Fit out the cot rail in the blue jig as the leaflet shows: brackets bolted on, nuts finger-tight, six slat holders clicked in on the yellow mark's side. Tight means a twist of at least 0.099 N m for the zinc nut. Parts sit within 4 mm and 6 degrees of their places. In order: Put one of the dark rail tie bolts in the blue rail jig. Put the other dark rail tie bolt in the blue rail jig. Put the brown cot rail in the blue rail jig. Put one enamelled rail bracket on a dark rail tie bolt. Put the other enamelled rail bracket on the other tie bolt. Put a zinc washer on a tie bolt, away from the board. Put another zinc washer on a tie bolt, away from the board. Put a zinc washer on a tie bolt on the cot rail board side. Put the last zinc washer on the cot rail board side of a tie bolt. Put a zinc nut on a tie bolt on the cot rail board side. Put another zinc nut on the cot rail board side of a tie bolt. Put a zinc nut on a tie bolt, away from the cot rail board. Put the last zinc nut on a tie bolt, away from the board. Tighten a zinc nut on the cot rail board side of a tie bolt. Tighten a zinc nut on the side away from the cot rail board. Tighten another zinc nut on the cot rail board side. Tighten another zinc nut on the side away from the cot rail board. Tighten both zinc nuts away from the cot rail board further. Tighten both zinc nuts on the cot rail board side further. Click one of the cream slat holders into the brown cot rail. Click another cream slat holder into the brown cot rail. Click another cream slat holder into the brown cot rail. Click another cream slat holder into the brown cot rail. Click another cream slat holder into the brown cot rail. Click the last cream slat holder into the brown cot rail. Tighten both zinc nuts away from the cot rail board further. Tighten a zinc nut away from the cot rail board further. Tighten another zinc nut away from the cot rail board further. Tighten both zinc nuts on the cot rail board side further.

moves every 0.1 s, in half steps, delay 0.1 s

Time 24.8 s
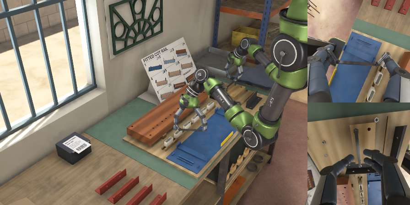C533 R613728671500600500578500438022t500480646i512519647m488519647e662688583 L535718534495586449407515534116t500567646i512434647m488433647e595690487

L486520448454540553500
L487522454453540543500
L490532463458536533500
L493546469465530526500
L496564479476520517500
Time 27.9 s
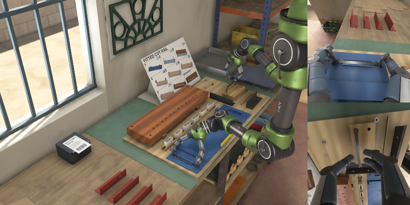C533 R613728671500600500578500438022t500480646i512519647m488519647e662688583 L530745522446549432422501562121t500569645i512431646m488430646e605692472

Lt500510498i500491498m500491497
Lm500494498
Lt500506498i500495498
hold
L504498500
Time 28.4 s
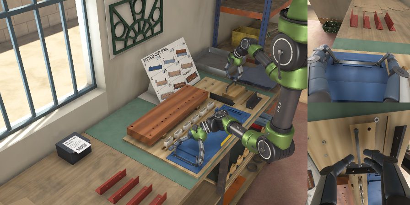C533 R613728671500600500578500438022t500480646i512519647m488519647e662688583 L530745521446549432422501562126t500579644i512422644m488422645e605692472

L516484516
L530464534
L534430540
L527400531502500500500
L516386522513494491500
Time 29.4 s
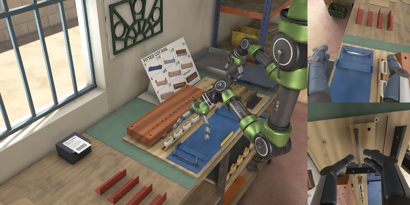C533 R613728671500600500578500438022t500480646i512519647m488519647e662688583 L536720532466574442414500551126t500579643i512422644m488422645e604692476

L501478542559466438500
L501480540560464436500
L500480538558462436500
L500482536558460436500
L502484536556460436500
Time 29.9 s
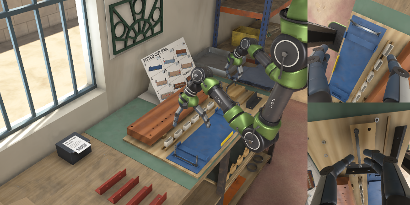C533 R613728672500600500578500438022t500480646i512519647m488519647e662688583 L538717542517596478408523531126t500579643i512422644m488422645e595691485

L502486536554460434500
L504486537554460432500
L504486537552460429500
L504486537550462429500
L504488537551464427500
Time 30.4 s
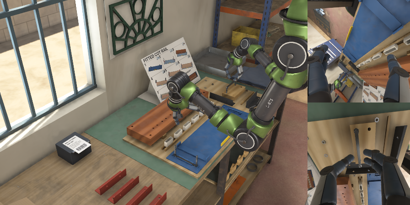C533 R613728672500600500578500438022t500480646i512519647m488519647e662688583 L539714552560575526420557521126t500579643i512422644m488422645e587689486

L506490537549466427500
L506492537549466425500
L508492537547468427500
L508492537544472429500
L508494533540476434500
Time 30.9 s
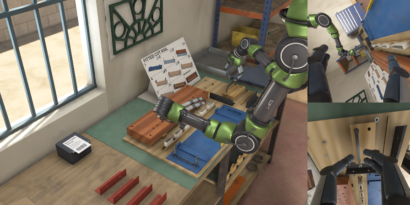C533 R613728671500600500578500438022t500480646i512519647m488519647e662688583 L541711561576521561453583530126t500579643i512422644m488422645e583689483

L507494529535480442500
L505496523527484455500
L506496517522488466500
L505498511514492479500
hold
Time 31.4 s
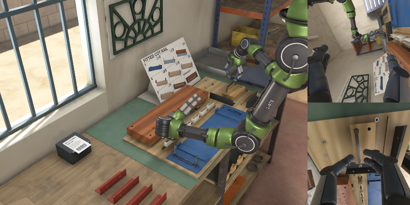C533 R613728671500600500578500438022t500480646i512519647m488519647e662688583 L541709567568479570480587546126t500579643i512422644m488422645e583689483

hold
L502500498500500500500
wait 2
R500520498
R500538498
R498550498
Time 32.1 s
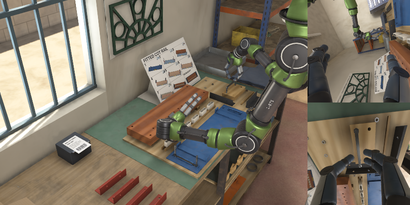C533 R613729672500600500578500438022t500480646i512519647m488519647e662688583 L542709568567476570482586547126t500579643i512422644m488422645e583689483

R500544498
R500528498
hold
hold
hold
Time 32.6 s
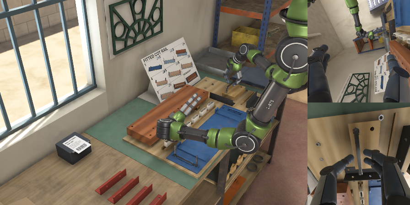C533 R612737672500600500578500438022t500480646i512519647m488519647e663688582 L542709568567476570482586547126t500579643i512422644m488422645e583689483

hold
Rt500506500i500495500m500495500
hold
Rt500506500i500495500m500495500
Rt500506500i500495500m500495500
Rt500506500i500495500m500495500
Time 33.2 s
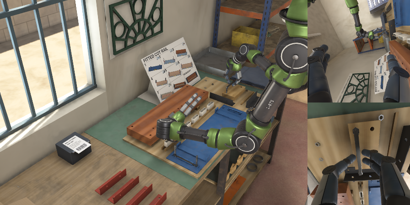C533 R612737671500600500578500438013t500485646i512515647m488515647e663688582 L542709568567476570482586547126t500579643i512422644m488422645e583689483

Rt500506500i500495500m500495500
Rt500501500i500494500m500497500
Rt500507497i500495498m500495498
Rt500513494i500491496m500491496
Rt500518490i500489494m500488494
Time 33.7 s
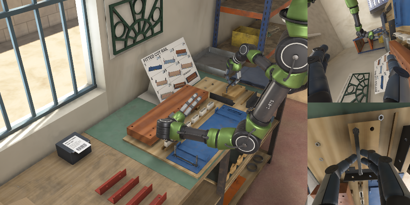C533 R612737671500600500578500438005t500488647i512511648m488511647e663688582 L542709568567476570482586547126t500579643i512422644m488422645e583689483

Rt500517491
Rt500517492i500487494m500487494
Rt500515493i500486494m500486494
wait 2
R500464498
R498432496500498500500
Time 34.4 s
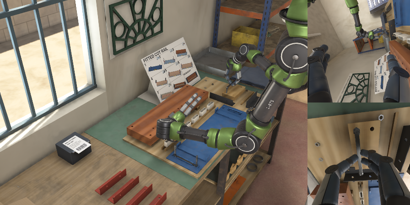C533 R612737671500600500578500438003t500491645i512511647m488511647e663688582 L542709568567476570482586547126t500579643i512422644m488422645e583689483

R490406485496494502500
R478404467489486505500
R456414441479474510500
R435428416470460513500
R419436396464452516500
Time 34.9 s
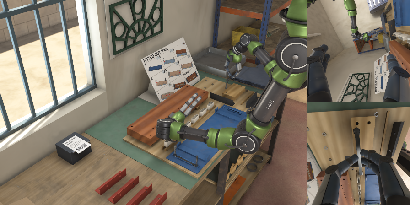C533 R609721667498600495582499443003t500491645i512511647m488511647e661688584 L542709568567476570482586547126t500579643i512422644m488422645e583689483

R410440385460448520500 L500498498
R409444383458448519500
R407450379454450517500
R403456378452450511500
R401460376451452507500
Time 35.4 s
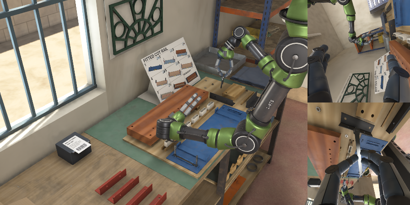C533 R591709643493594466597498476003t500491645i512511647m488511647e655685589 L541709568567476570482586547126t500579643i512422644m488422645e583689483

R399464376451454505500
R400468374451456503500
R400474372450458498500
R400480372450460496500
R402486374453464493500
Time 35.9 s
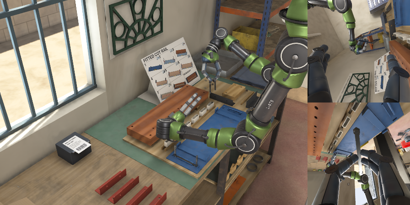C533 R570701616508576436599498511003t500491645i512511647m488511647e641679593 L541709568567476570482586547126t500579643i512422644m488422645e583689483

R407490383455466493500
R421494398463472492500
R439494421470480495500
R463496450482488496500
hold
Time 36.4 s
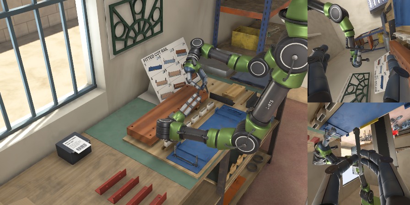C533 R552699593530553421594499535003t500491645i512511647m488511647e624670594 L541709568567476570482586547126t500579643i512422644m488422645e583689483

hold
hold
R502498500500502502500
hold
hold
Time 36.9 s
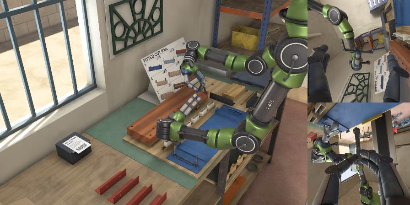C533 R550699590532550419593500537003t500491645i512511647m488511647e621668593 L542709567567476570482586547126t500579643i512422644m488422645e583689483

L520492520500506504500
L537486542501512508500
Rt500514494i500485494m500485494 L550480556501514508500
L552480556501512508500
L549482550
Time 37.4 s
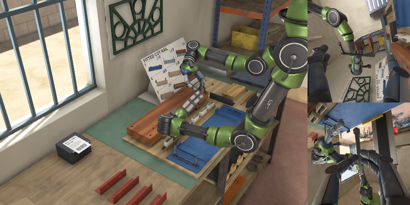C533 R550699590531550419593500536003t500491645i512511647m488511647e621668593 L546707573571478567481586548126t500579643i512422644m488422645e583689484

L546486541
L531490526
hold
L506496503500500500500
hold
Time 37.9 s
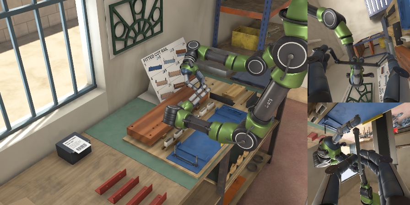C533 R550699590531550419593500536003t500490645i512510647m488511647e621668593 L554705581574480564481585549126t500579643i512422644m488422645e586689486

hold
L502500498
Lt500494502i500503502m500504502
Li500504502m500505502
Li500504502
Lt500494501i500505501m500504501
Lt500494501i500504501m500506501
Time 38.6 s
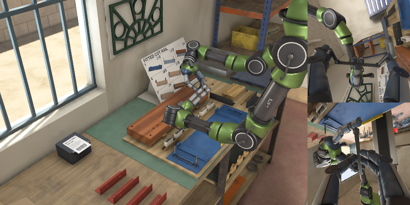C533 R550699590531550419593500536003t500490645i512510647m488511647e621668593 L554705581574480564481585549126t500574645i512425646m488426646e586689486

Lt500495500i500506500m500506500
Lt500501500i500505500m500505500
Lt500499500i500501500m500499500
Lt500490503i500504502m500506502
Lt500479504i500510504m500513504
